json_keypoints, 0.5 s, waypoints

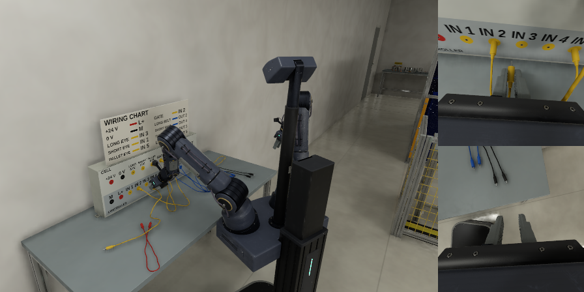R 406 -407 254, 37 8 -93, 20 -98 0, 26. L 609 335 94, 66 24 -71, 34 -94 0, 12. Base. Camera -727 824 890, 76 -53 -37, -57 -82 2
{"right": {"points": [361.3, -416.5, 365.4, 401.1, -384.9, 254.3, 410.4, -430.1, 254.3]}, "left": {"points": [529.7, 306.4, 179.7, 614.5, 320.4, 94.4, 603.8, 350.2, 94.5]}, "base": [0.0, 0.0, 0.000]}

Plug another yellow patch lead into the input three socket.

{"right": {"points": [360.6, -417.4, 365.1, 400.9, -385.2, 254.4, 410.1, -430.4, 254.1]}, "left": {"points": [553.9, 297.7, 171.4, 636.7, 317.2, 86.2, 629.9, 336.0, 86.3]}, "base": [0.1, -0.1, 0.001]}
